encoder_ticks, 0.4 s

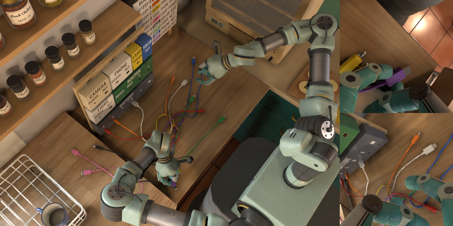R joints 121 61 -125 127 -128 53 38, 521 -238 189, 58 28 -76, -69 -33 -64, 32, tips 0 28 102, 19 11 146, -19 11 147. L joints 90 28 -113 111 -103 95 -147, 336 135 19, -42 12 -90, -87 25 43, 24, tips 0 -29 102, 13 -7 146, -14 -7 147. Torso joints 385. Base. Camera 148 435 1333, 27 -36 -89, -77 -64 2
3425,2740,627,3493,590,2652,2477,32,0,28,102,19,11,146,-19,11,147,3074,2363,766,3311,874,3134,379,24,0,-29,102,13,-7,146,-14,-7,147,385,0,0,2048

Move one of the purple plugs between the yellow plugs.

3425,2740,626,3493,590,2652,2476,32,0,28,103,19,10,146,-18,10,147,3089,2363,823,3334,915,3146,494,9,0,-28,102,5,-7,143,-8,-7,145,385,0,0,2048
